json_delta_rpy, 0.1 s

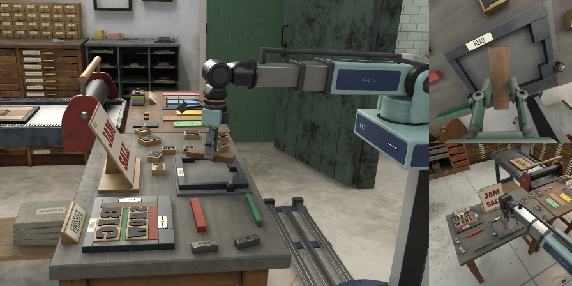R 687 95 943, 4 -1 -100, -37 -93 0, 33. Camera 861 1327 1395, -14 -94 -32, -99 14 3

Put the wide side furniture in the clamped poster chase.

{"arm": {"position": {"x": 1.9, "y": -14.0, "z": -3.4}, "rotation": {"roll": -0.1, "pitch": -0.1, "yaw": 3.8}, "grip": 0.23}}
